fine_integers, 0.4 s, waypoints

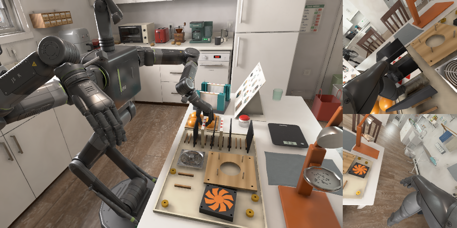R 275 -457 1159, 0 0 -100, 94 -35 0, 96, tips 15 -12 123, 21 106 124, 4 106 125, -13 107 122, -28 104 102. L 427 114 872, 0 0 -100, -100 -7 0, 11, tips 15 -33 124, 24 -58 125, 6 -58 125, -10 -40 63, -21 -39 57. Base. Camera 600 -840 1452, -31 83 -47, 95 32 -6
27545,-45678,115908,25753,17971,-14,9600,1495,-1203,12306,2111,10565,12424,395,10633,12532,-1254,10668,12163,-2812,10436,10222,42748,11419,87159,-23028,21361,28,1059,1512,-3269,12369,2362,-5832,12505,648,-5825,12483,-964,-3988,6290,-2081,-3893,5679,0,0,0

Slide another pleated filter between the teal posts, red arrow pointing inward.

27532,-45694,115906,25752,17970,-20,9600,1492,-1200,12307,2112,10562,12425,393,10631,12533,-1256,10666,12164,-2813,10435,10224,42714,11342,92992,-23028,21362,27,0,1588,-4282,12033,2277,-5334,12350,630,-5351,12242,-954,-3977,5796,-2048,-3898,5308,-5,13,3
